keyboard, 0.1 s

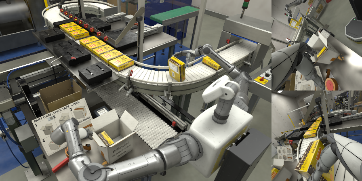R 346 827 1408, -64 63 -43, -57 -2 82, 104, tips 8 -17 128, 25 125 126, 7 124 128, -12 122 126. L -309 1001 766, -21 94 26, -79 0 -62, 104, tips 9 10 133, 25 -112 135, 6 -113 135, -11 -113 131. Base. Camera 1362, 1 62 78, 100 -1 0

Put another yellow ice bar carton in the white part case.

R> d11 f3 w7 k3 j4
